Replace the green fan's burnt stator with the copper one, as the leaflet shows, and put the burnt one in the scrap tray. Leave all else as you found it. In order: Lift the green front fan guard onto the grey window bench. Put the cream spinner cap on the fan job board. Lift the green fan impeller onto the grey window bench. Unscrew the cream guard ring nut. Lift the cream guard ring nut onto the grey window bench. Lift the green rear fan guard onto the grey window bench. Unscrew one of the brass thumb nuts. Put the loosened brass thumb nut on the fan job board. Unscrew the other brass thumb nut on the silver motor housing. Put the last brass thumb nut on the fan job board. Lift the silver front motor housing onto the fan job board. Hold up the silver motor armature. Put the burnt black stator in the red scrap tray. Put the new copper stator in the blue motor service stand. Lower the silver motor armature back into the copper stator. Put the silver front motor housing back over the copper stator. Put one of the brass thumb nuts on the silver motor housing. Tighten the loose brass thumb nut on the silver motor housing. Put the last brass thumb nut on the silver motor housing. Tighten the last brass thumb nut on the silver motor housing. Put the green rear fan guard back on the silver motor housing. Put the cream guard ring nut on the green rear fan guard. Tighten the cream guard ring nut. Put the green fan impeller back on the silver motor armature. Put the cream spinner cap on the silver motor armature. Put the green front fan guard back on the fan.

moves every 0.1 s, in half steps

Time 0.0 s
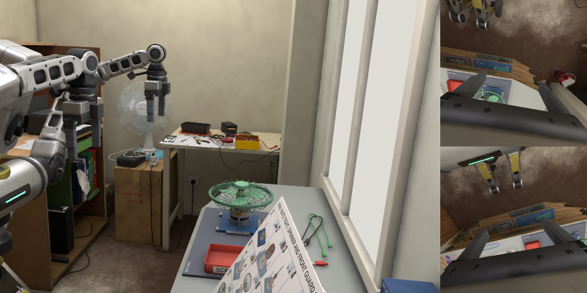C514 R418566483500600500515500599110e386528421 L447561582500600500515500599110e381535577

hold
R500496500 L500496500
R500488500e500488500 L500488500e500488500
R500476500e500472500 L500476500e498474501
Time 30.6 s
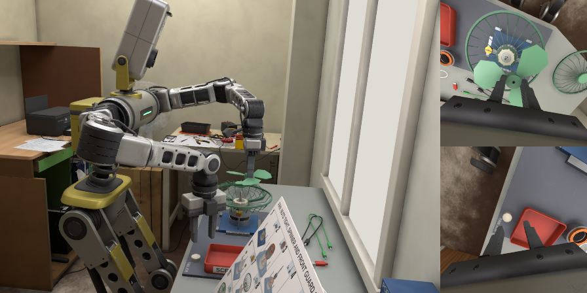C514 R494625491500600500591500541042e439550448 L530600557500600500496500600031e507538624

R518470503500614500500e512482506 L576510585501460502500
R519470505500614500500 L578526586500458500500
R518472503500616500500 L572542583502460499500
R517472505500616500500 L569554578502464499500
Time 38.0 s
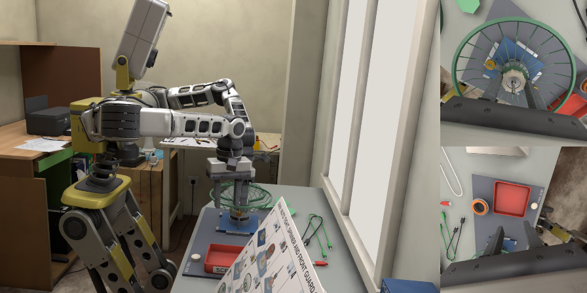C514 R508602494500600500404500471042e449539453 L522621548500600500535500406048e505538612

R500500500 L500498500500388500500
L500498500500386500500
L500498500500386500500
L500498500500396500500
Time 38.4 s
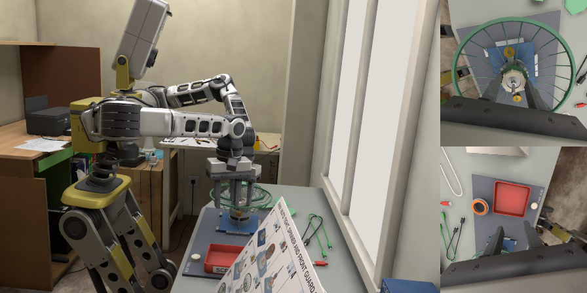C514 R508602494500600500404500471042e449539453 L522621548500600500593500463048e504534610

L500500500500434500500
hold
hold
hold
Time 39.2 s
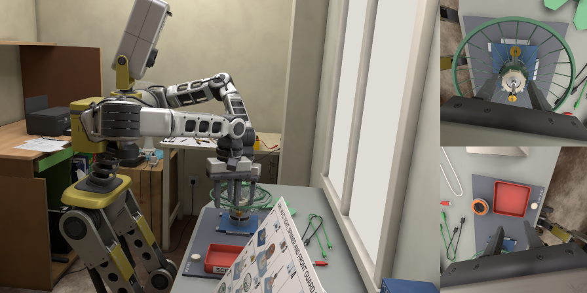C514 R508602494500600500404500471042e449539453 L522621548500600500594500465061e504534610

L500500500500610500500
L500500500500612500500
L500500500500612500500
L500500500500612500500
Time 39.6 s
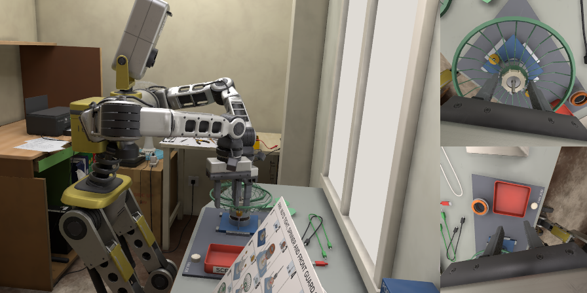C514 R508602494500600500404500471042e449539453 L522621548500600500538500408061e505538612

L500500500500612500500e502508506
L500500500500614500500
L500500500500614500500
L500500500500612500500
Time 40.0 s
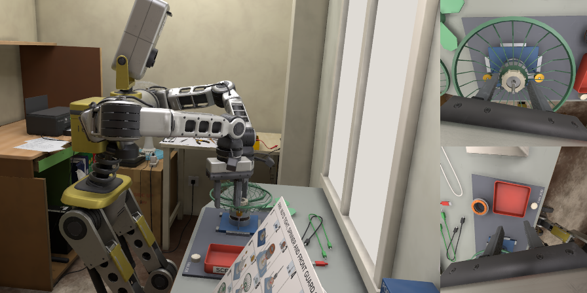C514 R508602494500600500404500471042e449539453 L522621548500600500457500410061e506541613

L500500500500612500500
L500500500500612500500
L500500500500612500500
L500500500498614501500
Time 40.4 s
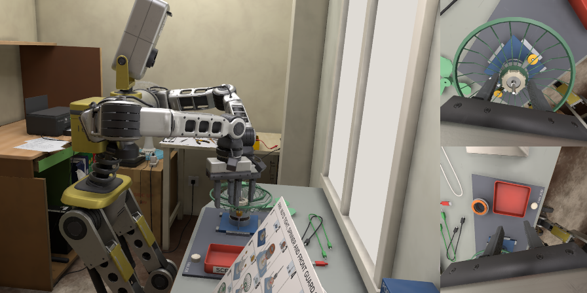C514 R508602494500600500404500471042e449539453 L522621548500600500404500471061e507544615

L500502500500614500500
L500500500500612500500
L500500500500612500500e501506502
L500500500500612500500
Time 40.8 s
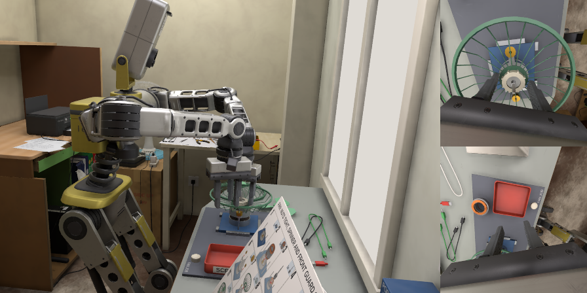C514 R508602494500600500404500471042e449539453 L522621548500600500414500552061e507547616

L500500500500612500500
L500500500500614500500
L500500500500614500500
L500500500500612500500
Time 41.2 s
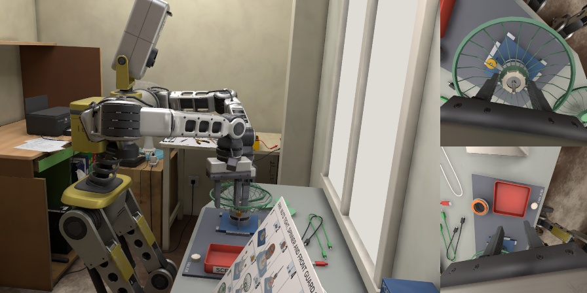C514 R508602494500600500404500471042e449539453 L521621548500600500481500598061e507549616

L500500500500612500500
L500500500500612500500
L500500500500614500500e500500500
L500500500500606500500
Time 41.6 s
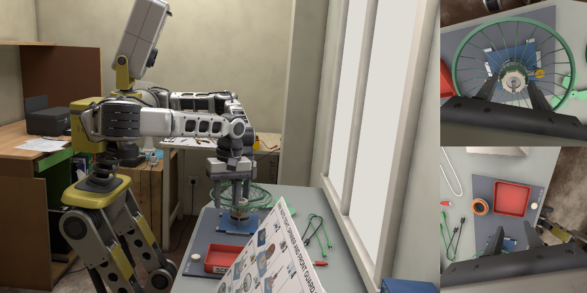C514 R508602494500600500404500471042e449539453 L522621548500600500560500580061e508550617

L500500500500566500500
L500502500500524500500
hold
L500500500
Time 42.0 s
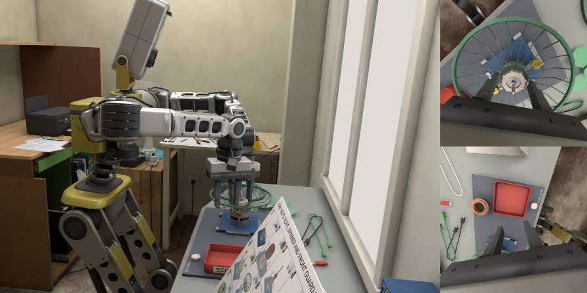C514 R508602494500600500404500471042e449539453 L522621548500600500581500559061e508550617

L500500500500496500483
L500500500500484500500
L500500500500466500500
L500500500501432502500
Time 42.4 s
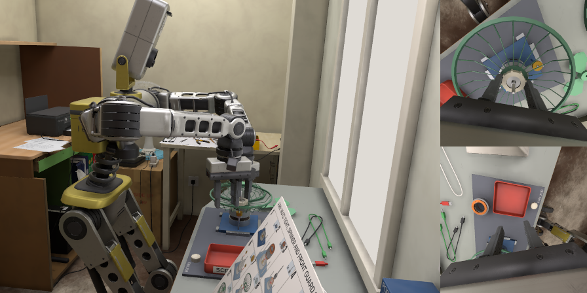C514 R508602494500600500404500471042e449539453 L522621548500600500573500569048e508550617

L500500500501404502500
L500500500500390500500
L500500500502388499500
L500500500502388499500
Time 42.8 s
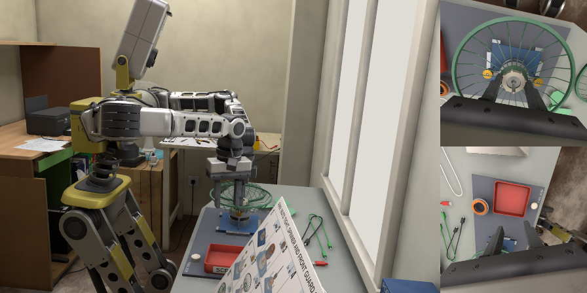C514 R508602494500600500404500471042e449539453 L522621548500600500505500600048e507549617

L500500500500386500500e499488496
L500500500500386500500
L500500500500388500500
L500500500500388500500
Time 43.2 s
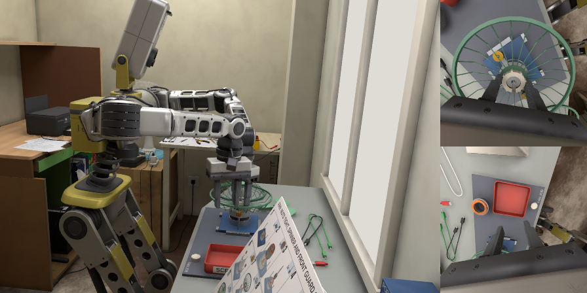C514 R508602494500600500404500471042e449539453 L522621548500600500430500571048e507547616

L500500500500386500500
L500500500500386500500e497482493
L500500500500388500500
L500500500500388500500
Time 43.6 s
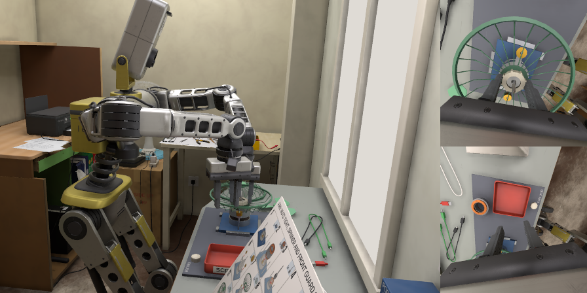C514 R508602494500600500404500471042e449539453 L522621548500600500400500496048e507544615

L500500500500388500500
L500500500500386500500
L500500500500386500500
L500500500500388500500
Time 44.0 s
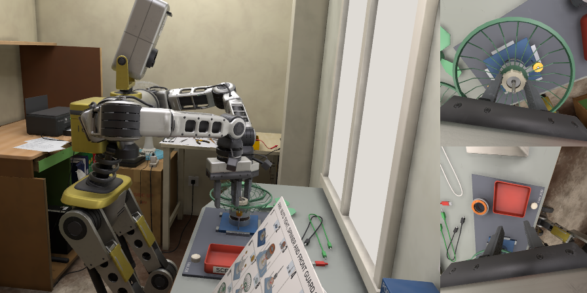C514 R508602494500600500404500471042e449539453 L522621548500600500436500423048e506542614

L500500500500388500500
L500500500500386500500
L500500500500386500500
L500500500500388500500e494480492
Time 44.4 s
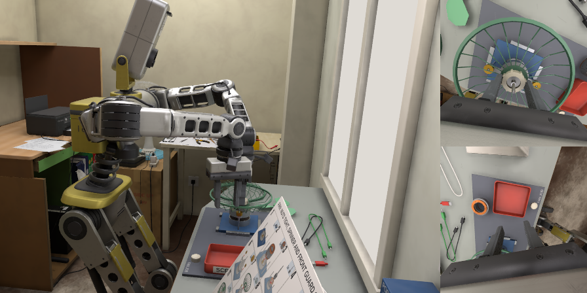C514 R508602494500600500404500471042e449539453 L522621548500600500514500401048e505539613

L500500500500388500500
L500500500500386500500
L500500500500386500500
L500500500500388500500
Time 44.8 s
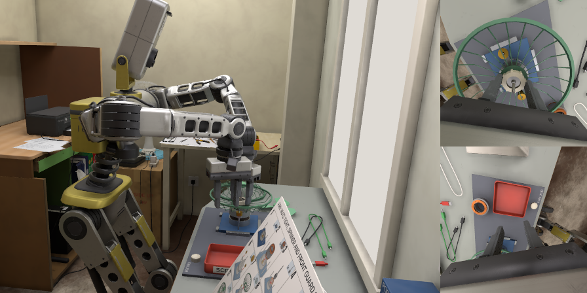C514 R508602494500600500404500471042e449539453 L522620548500600500583500444048e504535611

L500500500500396500500
L500500500500434500500
L500500500500474500500
hold
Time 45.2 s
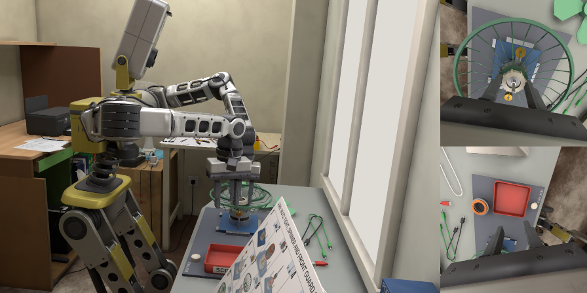C514 R508602494500600500404500471042e449539453 L522620548500600500600500491048e503533609

hold
L500500500500516500513
L500500500500538500500
L500500500500568500500
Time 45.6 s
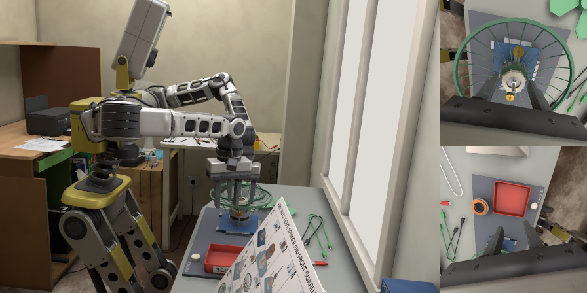C514 R508602494500600500404500471042e449539453 L521620548500600500598500479061e503534610

L500500500500596500500
L500500500500610500500
L500500500500612500500
L500500500500612500500
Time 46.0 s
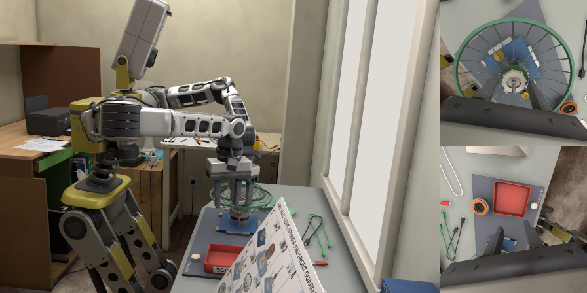C514 R508602494500600500404500471042e449539453 L521620548500600500556500417061e505537612

L500500500500612500500e504512505
L500500500500612500500
L500500500500612500500
L500500500500612500500
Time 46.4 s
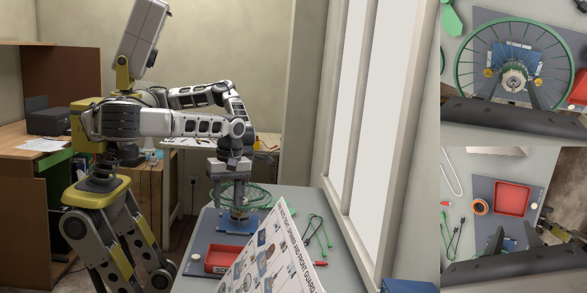C514 R508602494500600500404500471042e449539453 L521620548500600501477500403061e506541613

L500500500500612500500
L500500500500612500500
L500502500500612500500
L500500500498612501500
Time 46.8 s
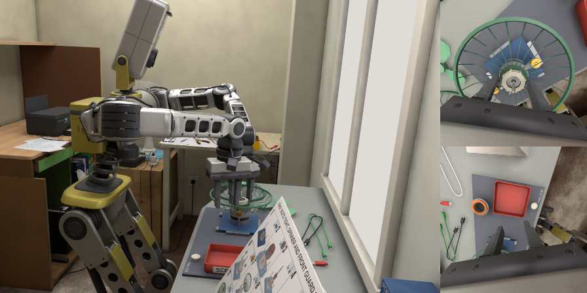C514 R508602494500600500404500471042e449539453 L522620548500600500413500451061e507544615

L500500500500612500500e501504504
L500500500500612500500
L500500500500614500500
L500500500500612500500
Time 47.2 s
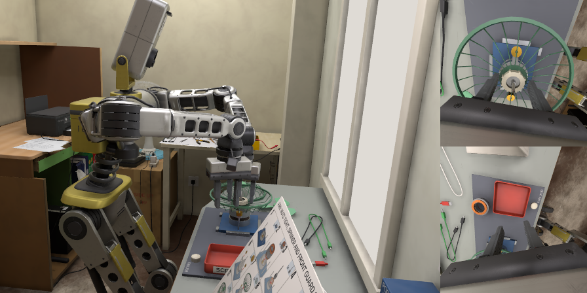C514 R508602494500600500404500471042e449539453 L521620548500600500405500532061e507546616

L500500500500612500500
L500500500501612502500
L500500500500612500500
L500500500500612500500
